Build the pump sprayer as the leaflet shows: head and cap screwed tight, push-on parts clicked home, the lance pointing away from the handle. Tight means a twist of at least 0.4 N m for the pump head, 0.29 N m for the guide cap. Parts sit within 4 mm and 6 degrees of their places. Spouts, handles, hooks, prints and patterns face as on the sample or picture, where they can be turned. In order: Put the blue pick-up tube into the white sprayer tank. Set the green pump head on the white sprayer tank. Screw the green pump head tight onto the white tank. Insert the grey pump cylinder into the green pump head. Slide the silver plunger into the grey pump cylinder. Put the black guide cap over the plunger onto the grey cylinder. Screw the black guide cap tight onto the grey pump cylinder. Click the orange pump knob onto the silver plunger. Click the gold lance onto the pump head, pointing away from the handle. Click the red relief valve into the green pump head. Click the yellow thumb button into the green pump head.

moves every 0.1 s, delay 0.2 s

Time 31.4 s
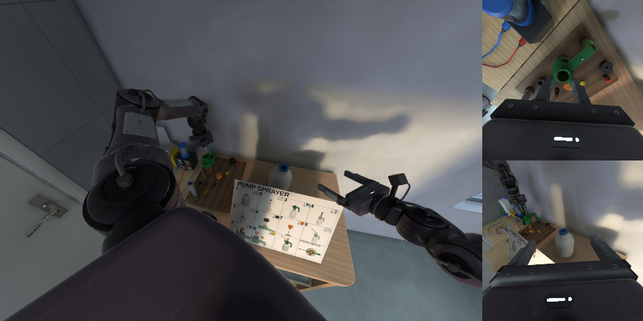C548 R576613328459538583590500544110e615551203 L450664407501600500588499548039e433558342 E548548

L500514499
L500508498
hold
hold
L499498498501500500493
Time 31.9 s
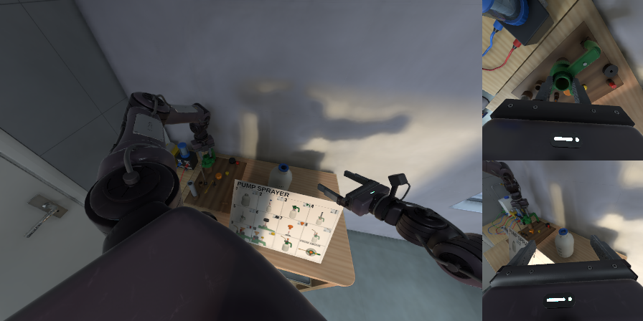C548 R576613328459538583590500544110e615551203 L450672407500600500588500548039e437562344 E548548

hold
hold
hold
hold
L500498498500500500493
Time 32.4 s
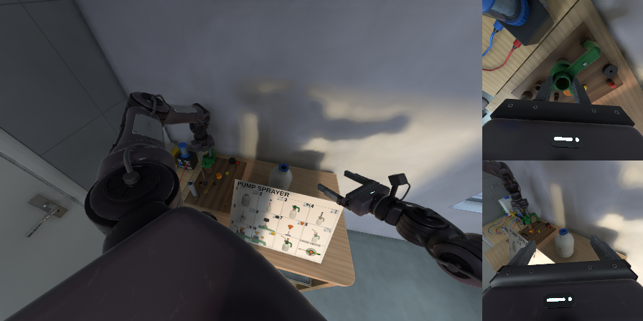C548 R576613328459538583590500544110e615551203 L450671407500600500588500548038e437562344 E548548

hold
hold
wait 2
L500489498
L501479497500499500500
L508470496500494500500
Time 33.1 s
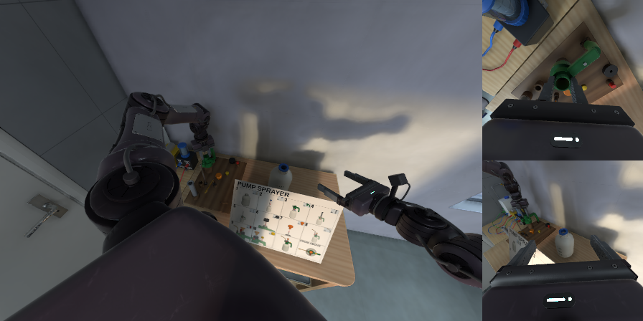C548 R576613328459538583590500544110e615551203 L450671407500600500588500548032e437561344 E548548

L517464492500488500500
L533463487500477499500
L546466483500467499500
L553469482500463500500
L554471482500461500500e515492508
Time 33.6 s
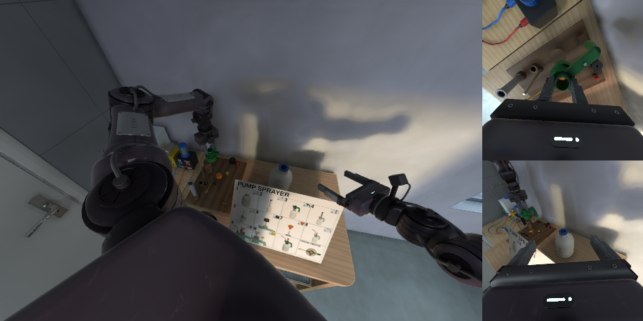C548 R576613328459538583590500544110e615551203 L461654404500600500572500570032e431557341 E548548

L555472481500460500500
L555474481500460500500
L555478480500460499500
L557479479500459499500e533485510
L557482479500459500500e540475510
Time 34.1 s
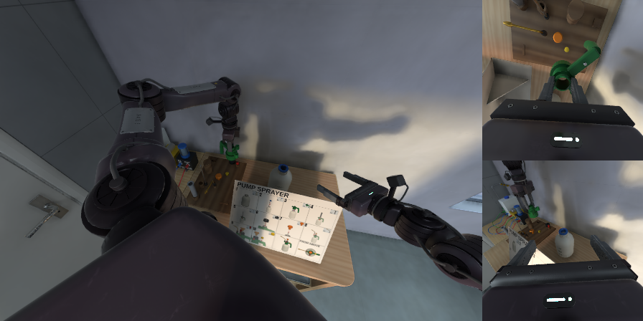C548 R576614328459538583590500544110e614551203 L491641394499600500506500600032e437555344 E548548

L558481481501459500500e545476508
L559486480500459500500e549483506
L558490480500459500500e549489503
L558493479500460500500e552493500
L557496479501461500500e553498497
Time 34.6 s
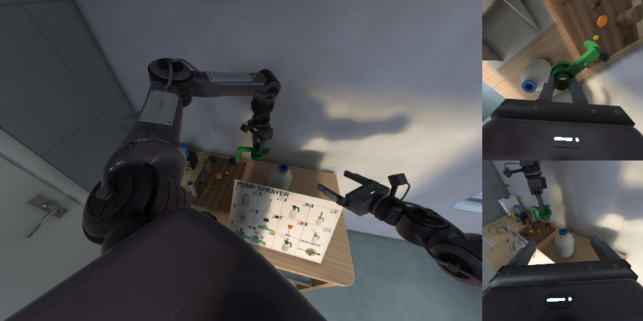C548 R576613328459538583590500544110e614551203 L522632384500600500434500576032e457544349 E548548

L554500481501463499500e552502494
L546506483500468499500
L526512489500481500500
L509514495500493500500
L500509499
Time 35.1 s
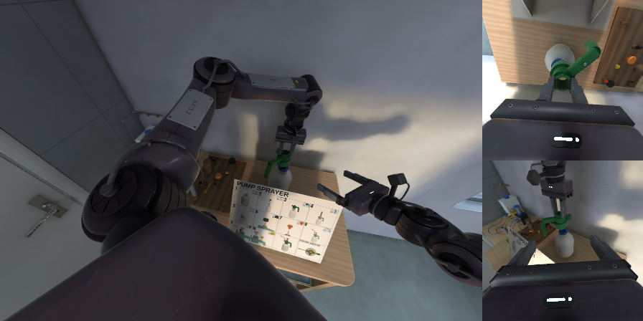C548 R575613328459538583590500544110e614550203 L550633375500600500402500520032e482543347 E548548

hold
hold
hold
hold
hold
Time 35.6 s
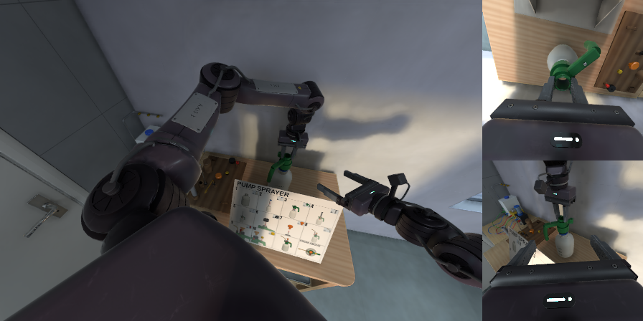C548 R575613328459538583590500544110e614550203 L552636375500600500401500517032e486546346 E548548

L499499498500499500500
hold
L498498498
hold
L499499498
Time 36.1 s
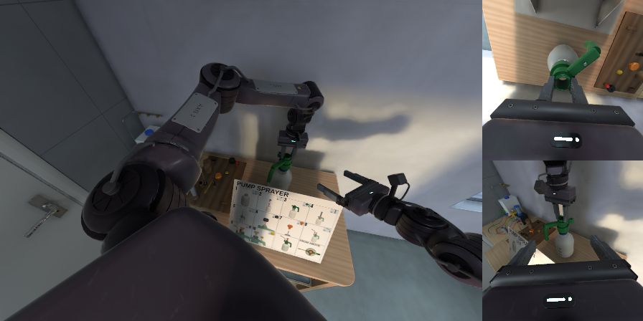C548 R575613328459538583590500544110e614550203 L552636375500600500401500516032e485546347 E548548

L499503498
L498507499500500501500
L498508499
L499507499
L499507498
